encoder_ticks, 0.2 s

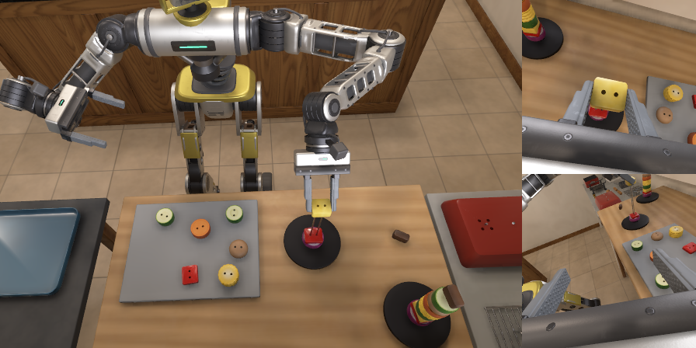R joints 26 47 9 122 -62 85 -29, 356 -175 1124, 12 93 -34, 99 -14 -4, 110. L joints 103 67 -92 109 -114 67 49, 550 317 1074, 70 3 -72, 4 -100 0, 42. Torso joints 397. Camera 881 213 1732, -53 -3 -85, -2 100 -3
2340,2581,2146,3433,1338,3018,1721,110,3218,2812,1007,3287,750,2809,2603,42,397

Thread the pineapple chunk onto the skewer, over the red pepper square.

2342,2580,2144,3431,1337,3018,1721,110,3181,2819,994,3299,714,2777,2625,38,397
